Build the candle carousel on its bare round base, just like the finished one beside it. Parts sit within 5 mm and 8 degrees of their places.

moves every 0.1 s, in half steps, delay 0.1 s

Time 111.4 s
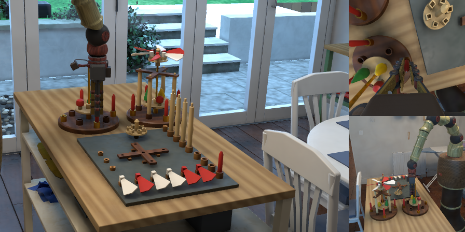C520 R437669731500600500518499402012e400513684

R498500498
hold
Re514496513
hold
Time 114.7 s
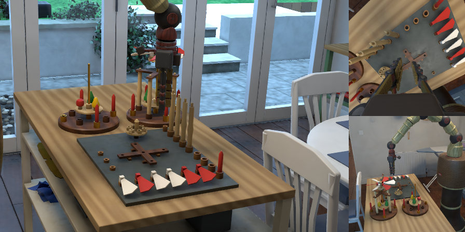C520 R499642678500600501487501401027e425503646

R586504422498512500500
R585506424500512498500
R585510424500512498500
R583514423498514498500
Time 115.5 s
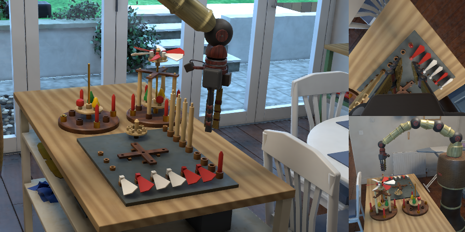C520 R535647647499600500469500405027e444527630

R526540475
R506524493498502498500
R498506500
hold
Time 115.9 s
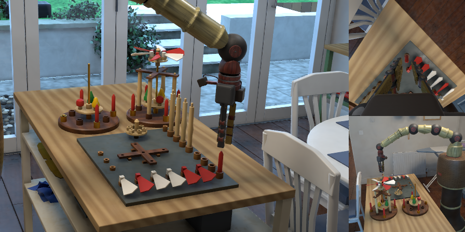C520 R543656641499600500466500406027e449539626

hold
hold
hold
R496496501
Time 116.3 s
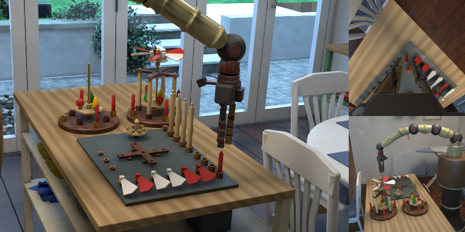C520 R542655641500600500466500406027e449539626

R493494503
hold
R493496503
hold
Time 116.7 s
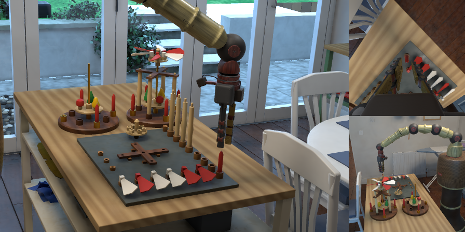C520 R542655641500600500466500406027e448539626

hold
hold
R496512499
R496532499
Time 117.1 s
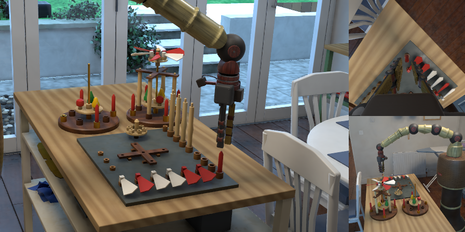C520 R542656641500600500466500406027e448539626

R494552499
R498554500498500498500
R496550501
R496538501500500498481
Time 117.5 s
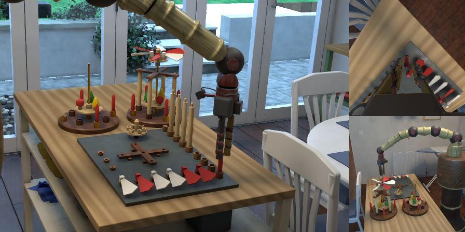C520 R542666641500600499466499406027e450546627

R496520501
hold
R496498499
hold
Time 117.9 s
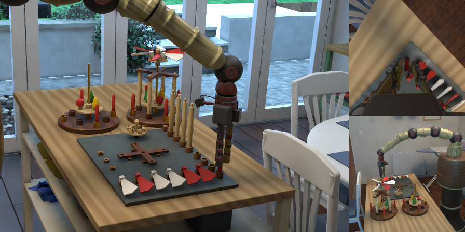C520 R542671641500600500466500406024e450550627

hold
hold
hold
R496492501
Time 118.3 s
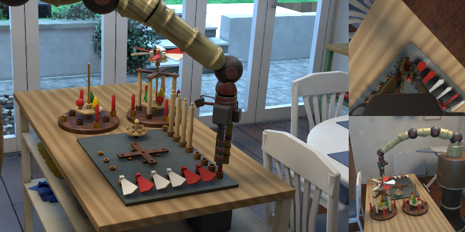C520 R542671641500600500466500406012e450550627

R496474501
R493454503
R484438509500496500500
R469438522500492500500
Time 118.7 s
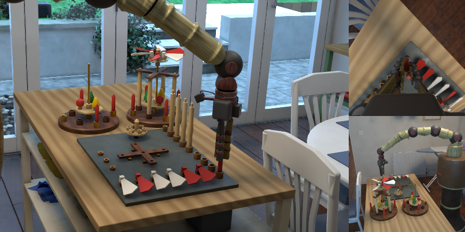C520 R542666641501600500466500406012e450547627

R442444545500488500500
R413452564500482502500
R396460576500478502500
R389466581500476502500
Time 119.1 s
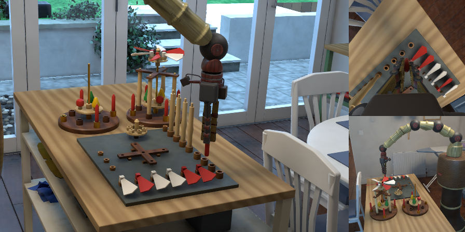C520 R529656651501600500476500403012e444529631

R387474583500476502500
R387478583500476502500
R386480584500476502500
R386482584500474502500
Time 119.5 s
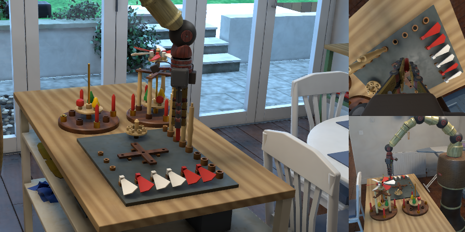C520 R506651667501600499492500400012e433513640

R386484584502474502500
R386488584502476502500
R386490584502476502500
R386492584500476502500
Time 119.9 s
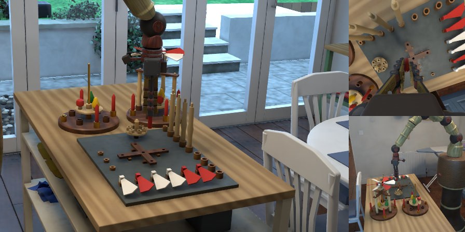C520 R483649684501600500510500400012e421503650

R387492583500474502500
R389494583502474502500
R389496583502474500500
R389498583502476500500
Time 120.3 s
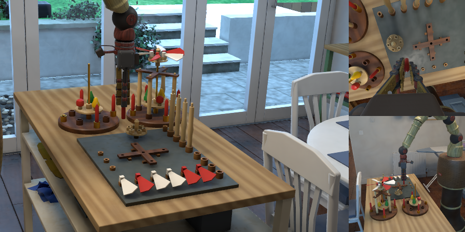C520 R460648701501600500527499404012e409497660

R387500583502476502500
R389502583502476502500
R391504581502474502500
R391506581502474502500
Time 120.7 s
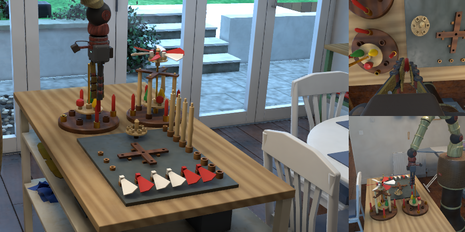C520 R437649718501600499543499410012e397495670

R391512581502476502500
R391518579502476500500
R401524573502478500500
R415530564502482502500
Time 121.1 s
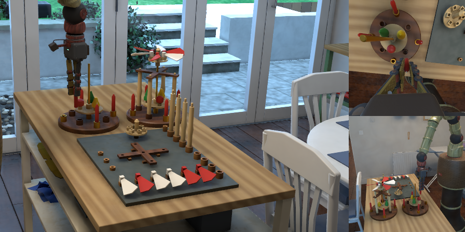C520 R415652734501600500559499419012e385497680

R444536543502488502500
R471536522502492502500
R491524506
hold
